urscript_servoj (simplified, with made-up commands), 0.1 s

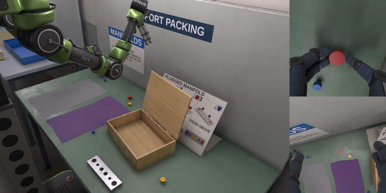R joints -8 48 99 42 -104 127, 695 -59 455, 36 9 -93, -15 -98 -16, 126, tips 0 -75 146, 12 74 147, -12 74 147. L joints 20 35 48 18 -46 152, 699 420 23, 0 0 -100, 100 0 0, 28, tips 0 23 145, 12 -21 147, -12 -21 147. Torso joints 693. Base. Camera -162 -1053 871, 56 63 -54, 75 -66 1
right: servoj([-0.1359, 0.8312, 1.7198, 0.7268, -1.8220, 2.2127])
right: rq_move(0)
right: set_thumb([0.000, -0.075, 0.146])
right: set_index([0.012, 0.074, 0.147])
right: set_middle([-0.012, 0.074, 0.147])
left: servoj([0.3495, 0.6080, 0.8370, 0.3139, -0.8004, 2.6514])
left: rq_move(199)
left: set_thumb([0.000, 0.023, 0.145])
left: set_index([0.012, -0.021, 0.147])
left: set_middle([-0.012, -0.021, 0.147])
set_torso([0.693])
set_base([0.000, 0.000, 0.0000])

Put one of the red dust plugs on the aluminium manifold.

left: servoj([0.3497, 0.6090, 0.8353, 0.3144, -0.7998, 2.6507])
left: rq_move(215)
left: set_thumb([0.000, 0.019, 0.145])
left: set_index([0.012, -0.016, 0.147])
left: set_middle([-0.012, -0.016, 0.147])
